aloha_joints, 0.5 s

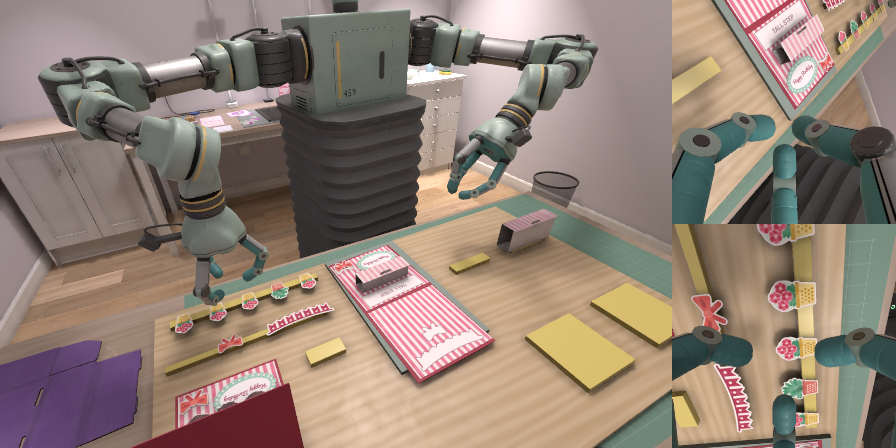R joints 86 81 -99 113 -124 95 44, 375 -452 81, -1 0 -100, -77 64 1, 48, tips 0 -32 133, 27 16 133, -27 16 133. L joints 80 42 -89 116 -95 55 -42, 428 11 155, -4 -70 -71, -4 -71 71, 16, tips 0 16 146, 14 -8 147, -14 -8 147. Torso joints 383. Base. Camera 850 -472 459, -76 37 -53, 47 88 -6
[1.396, 0.727, -1.547, 2.017, -1.656, 0.952, -0.726, 0.11, 0.000, 0.016, 0.146, 0.014, -0.008, 0.147, -0.014, -0.008, 0.147, 1.505, 1.405, -1.723, 1.964, -2.159, 1.656, 0.763, 0.33, 0.000, -0.032, 0.133, 0.027, 0.016, 0.133, -0.027, 0.016, 0.133, 0.383, 0.000, 0.000, 0.000]

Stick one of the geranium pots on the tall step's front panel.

[1.396, 0.726, -1.547, 2.014, -1.654, 0.952, -0.729, 0.11, 0.000, 0.016, 0.146, 0.014, -0.008, 0.147, -0.014, -0.007, 0.147, 1.427, 1.515, -1.704, 1.763, -2.090, 1.550, 0.904, 0.34, 0.000, -0.032, 0.133, 0.027, 0.016, 0.133, -0.027, 0.016, 0.133, 0.383, 0.000, 0.000, 0.000]
